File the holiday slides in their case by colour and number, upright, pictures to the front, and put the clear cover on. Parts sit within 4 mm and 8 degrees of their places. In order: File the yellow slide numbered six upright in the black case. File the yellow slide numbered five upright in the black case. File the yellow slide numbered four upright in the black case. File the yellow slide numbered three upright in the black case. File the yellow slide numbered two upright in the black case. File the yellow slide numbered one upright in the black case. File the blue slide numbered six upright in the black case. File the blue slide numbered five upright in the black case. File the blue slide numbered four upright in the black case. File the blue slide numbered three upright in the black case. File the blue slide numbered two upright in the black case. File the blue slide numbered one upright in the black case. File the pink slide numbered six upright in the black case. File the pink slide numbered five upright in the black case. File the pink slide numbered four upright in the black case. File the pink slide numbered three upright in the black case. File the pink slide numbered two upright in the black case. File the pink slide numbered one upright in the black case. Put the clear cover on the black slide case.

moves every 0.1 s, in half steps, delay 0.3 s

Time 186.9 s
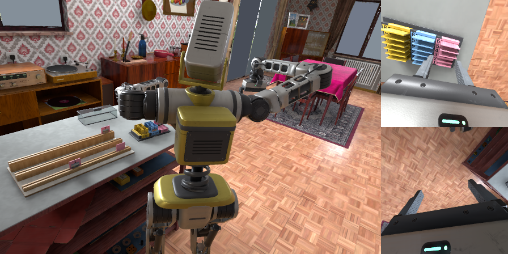C526 R588601542500600500402500482110e632543485 L470648575500600500575500567053e436592511

L447496401498496500500
L447500401498496500500
L447500401498496500500
L447502401498496498500
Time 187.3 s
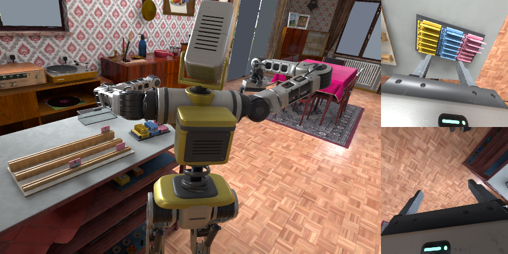C526 R587601542500600500402500482110e632543485 L460642558500600501573499568062e416591501

L447502403498496498500
L447502403498496500500
L447502403498496500500
L447504403498496500500
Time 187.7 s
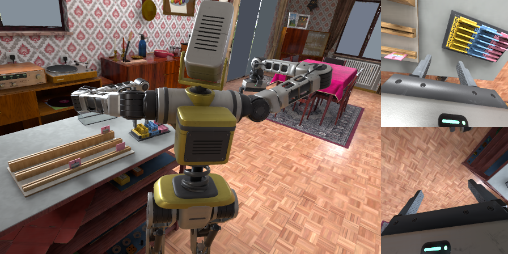C526 R588601542500600500402500482110e632543485 L447641535500600501571499571062e400592484

L450512406498496500500
L456520419
L467524442
L484526470
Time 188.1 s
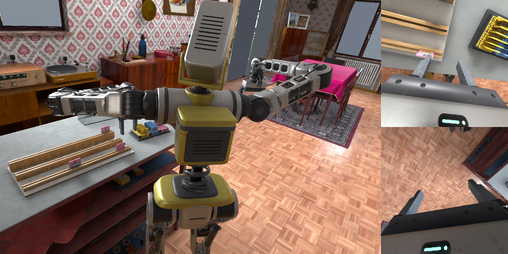C526 R588601542500600500402500482110e632543485 L437642516500600500569500572062e389588463

L495522491
L498512500
L500504500
hold
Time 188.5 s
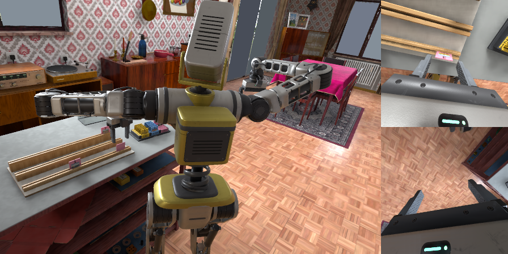C526 R588601542500600500402500482110e632543485 L430647503500600500568500573062e385584448

hold
hold
L500514500
L500528502502498500500
L500532500
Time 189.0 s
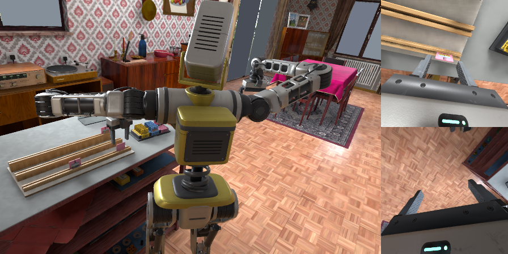C526 R588601542500600500402500482110e632543485 L430648503500600500568500573062e385584448

L500528500
L500518500
hold
hold
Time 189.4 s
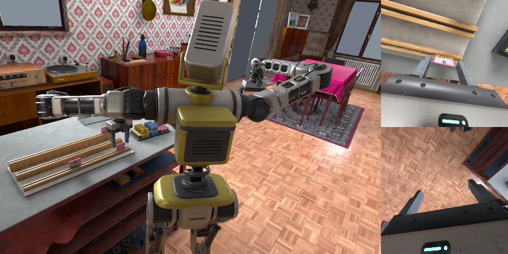C526 R588601542500600500402500482110e632543485 L430653503500600500568500574062e385585448

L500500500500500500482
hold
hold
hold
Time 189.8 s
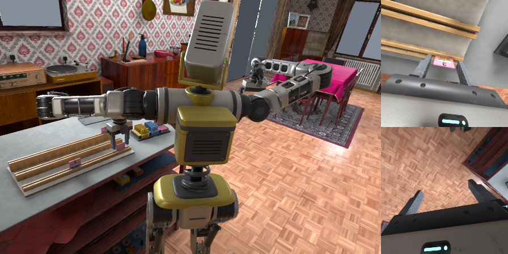C526 R588601542500600500402500482110e632543485 L430655504500600501568500574060e385586448

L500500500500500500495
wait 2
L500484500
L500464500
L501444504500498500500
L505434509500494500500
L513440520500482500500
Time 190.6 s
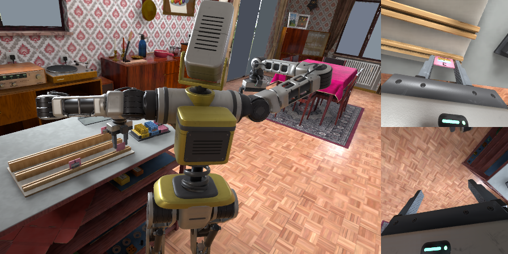C526 R588601542500600500402500482110e632543485 L430654504500600501568500574047e385586448

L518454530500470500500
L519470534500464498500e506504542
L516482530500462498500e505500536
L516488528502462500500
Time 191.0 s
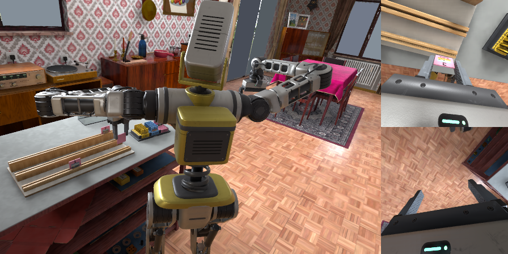C526 R588601542500600500402500482110e632543485 L431641506500600501563499578048e385584450

L518492528502462500500
L518492530502462500500
L516494530502462500500
L516496530502462500500
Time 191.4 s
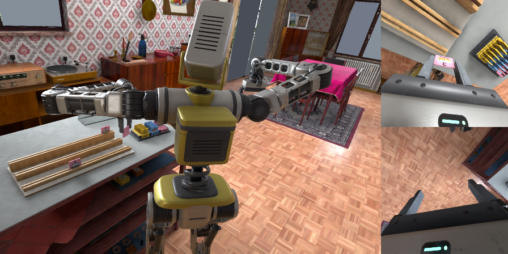C526 R588601542500600500402500482110e632543485 L435636512500600501539499592047e387584458

L516496530502464500500
L518496530502464500500
L519498532502462500500
L517498532502462500500
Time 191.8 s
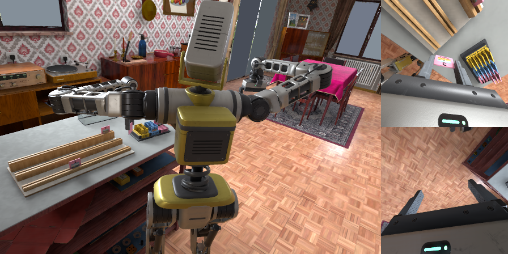C526 R588601542500600500402500482110e632543485 L439635519500600502511498599047e389587466

L516498530502462500500
L518500528502462500500
L518500530502462500500
L516500530502462502500
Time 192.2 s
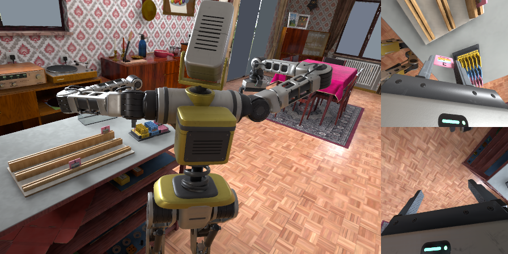C526 R588601542500600500402500482110e632543485 L443634525499600504484496599047e392589473

L516500530502462502500
L516500530502462500500
L516500530502462500500
L516500528500464502500
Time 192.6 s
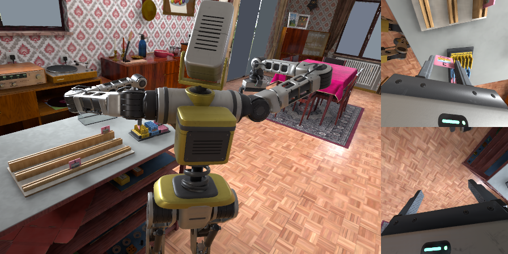C526 R588601542500600500402500482110e632543485 L447634532498600505456495590047e397590480

L518500528500464502500
L518500530502462502500
L516500530502462502500e522498527
L516500530502462500500
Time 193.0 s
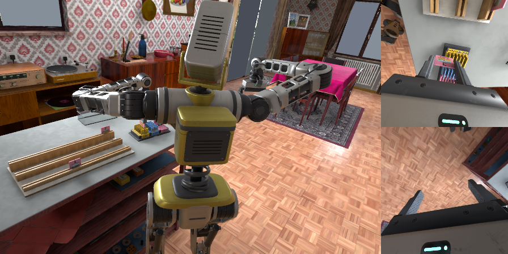C526 R588601542500600500402500482110e632543485 L450634538496600504433494574047e401592486

L516500530500462500500
L516500528500462502500
L518500528502462502500
L518500530502464502500e528494526
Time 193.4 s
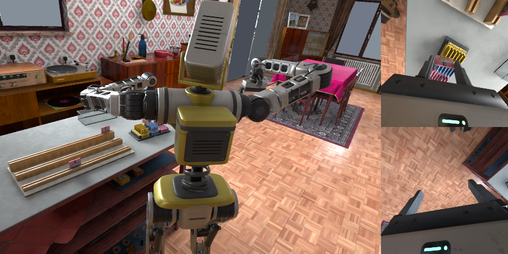C526 R588601542500600500402500482110e632543485 L454634544494600504415493552047e407592492

L516498530500464502500e524482525
L516500528500462502500e526480527
L518500528500462500500
L518500528500462500500
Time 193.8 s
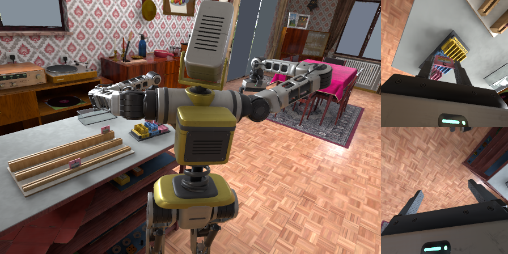C526 R588601542500600500402500482110e632543485 L458634550492600502404492526047e413592498

L516502530500462502500
L516502530500462502500
L518502528500464502500
L518504528502464502500
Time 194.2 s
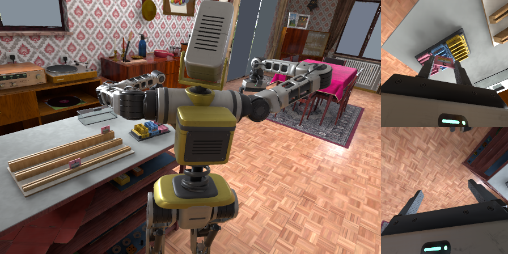C526 R588601542500600500402500482110e632543485 L462634557491600499400491498047e419590503

L516504528500462502500
L516506528500462500500
L518508528500462500500
L521512533500462502500
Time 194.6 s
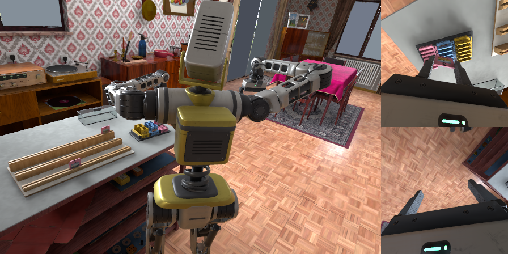C526 R588601542500600500402500482110e632543485 L466635563490599497405489470047e427590508

L524518537500466502500
L521532533500476502500
L516542528500486500500
L508542515
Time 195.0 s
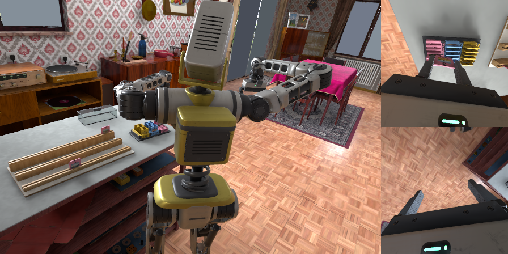C526 R587601542500600500402500482110e632543485 L469637569490599493418488444047e437589512

L503534506
L500528500
L500524500
L500514500
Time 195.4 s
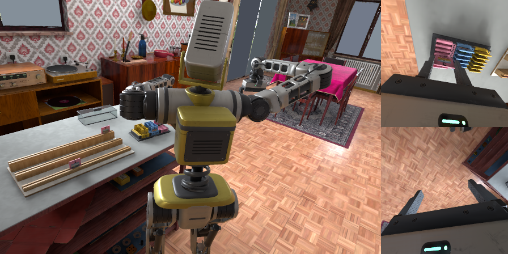C526 R588601542500600500402500482110e632543485 L473645575491599491425488435047e447590514

hold
hold
L500500500500498500500
hold
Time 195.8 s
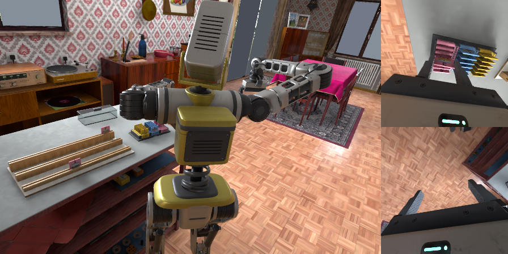C526 R588601542500600500402500482110e632543485 L473650575491599492425488435047e448592514

hold
hold
L500504500
L502508500
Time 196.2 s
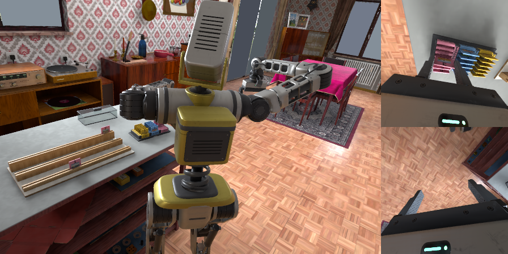C526 R588601542500600500402500482110e632543485 L473650575491599492426488434047e448592514

L504510501500498502500
L505510503
L500510502502500500500
L500512500
L500512500503500495500
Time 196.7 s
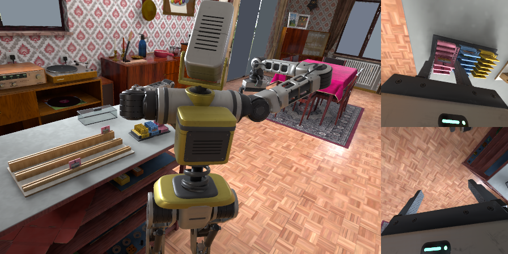C526 R587601542500600500402500482110e632543485 L474651575491599492426488434047e449593514

L498510498505500493500
L498510498507500491500
L498510498507500491500e468508490
L500510498507500493500
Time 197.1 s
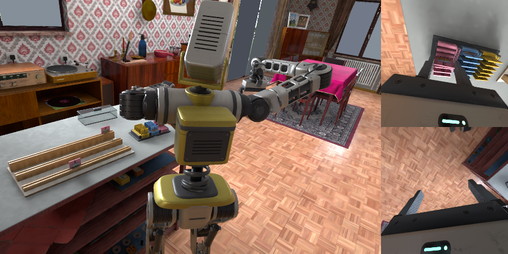C526 R587601542500600500402500482110e632543485 L473653575491599493426489434047e449594513

L500508498507500493500
L500506500
hold
hold
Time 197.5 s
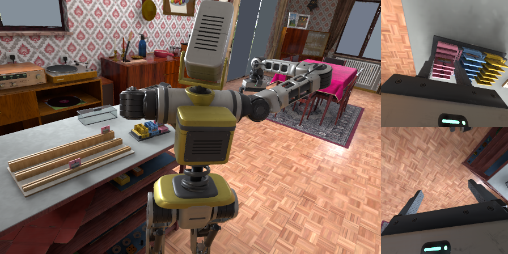C526 R588601542500600500402500482110e632543485 L473655575497600498426496433047e442597511

L500500500
L500500500500500500510
L500500500500500500506
hold
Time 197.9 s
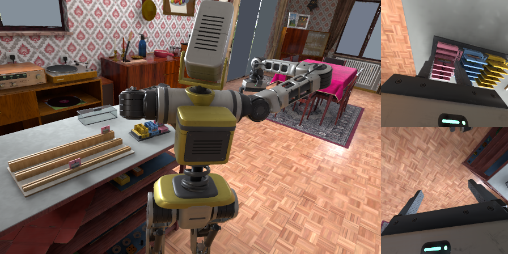C526 R588601542500600500402500482110e632543485 L473656575499600500426499433047e440598510

hold
L500498500
L500488500
L498472500
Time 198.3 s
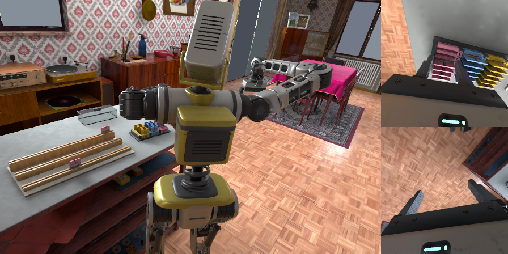C526 R588601542500600500402500482110e632543485 L473656575499600500426499433053e440598510

L491452495
L484438488
L460436474500498498500
L433446455500496498509
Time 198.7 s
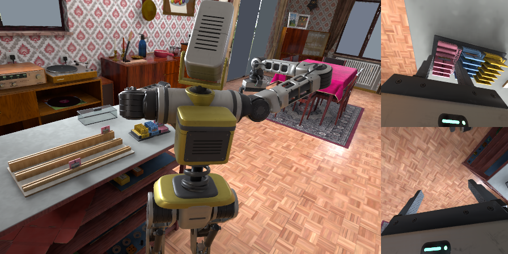C526 R588601542500600500402500482110e632543485 L473652574499600500425500433053e440596511

L415464444500496500500e404494453
L410480440e407494445
L408488439498496500500
L408494437
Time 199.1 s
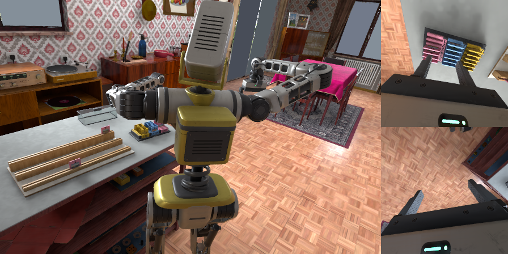C526 R588601542500600500402500482110e632543485 L462639568500600501427501432062e428594507

L408496439500496500500
L408496439500496500500
L408496439498496500500
L410498438498496500500
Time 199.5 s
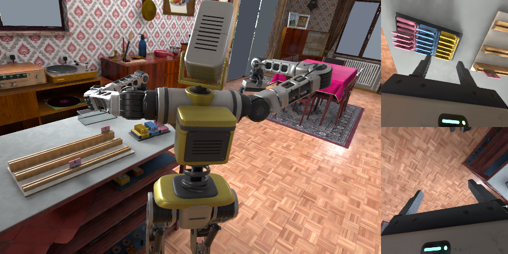C526 R588601542500600500402500482110e632543485 L442637554500600500428500430062e409593494

L410498438500496500500
L410502440500496500500
L417512445
L431520453
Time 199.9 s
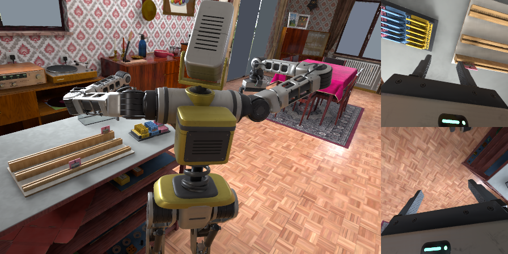C526 R588601542500600500402500482110e632543485 L423636541500600501430500428062e396592478

L458524472
L484524488
L498516498
L498506500
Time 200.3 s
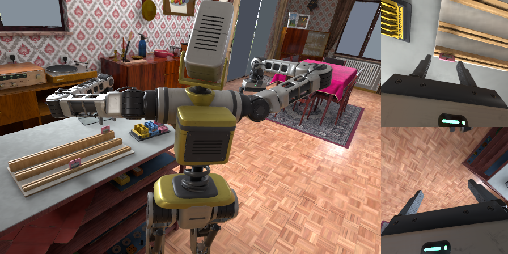C526 R588601542500600500402500482110e632543485 L407638531500600501432500427062e388589461

hold
hold
hold
L500514502498498500500
L498528502e501500504
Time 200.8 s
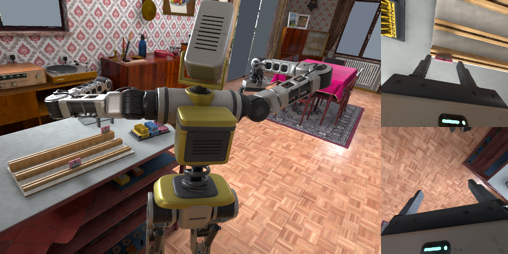C526 R588601542500600500402500482110e632543485 L405642530500600500432500427062e388589459

L498534502e500500502
L498528500e502508500
L500518500e502508500
hold
